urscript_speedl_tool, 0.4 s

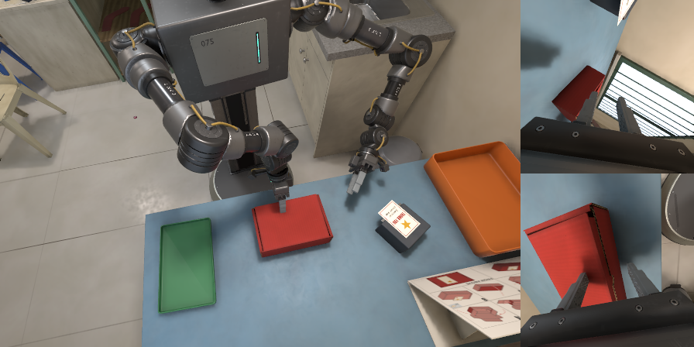R 20 870 374, 6 95 -31, -18 32 93, 70. L 271 837 396, -45 22 -86, 13 -94 -31, 35. Base. Camera 1717, -5 87 49, 100 6 0

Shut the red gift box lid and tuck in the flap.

speedl(in_tool([0.001, 0.010, 0.029, -0.12, -0.01, 0.01]), a=5) # right
rq_move(92) # right
speedl(in_tool([0.139, -0.013, -0.078, -0.15, 0.66, -0.01]), a=5) # left
rq_move(175) # left
set_base([0.000, 0.000, 0.000])
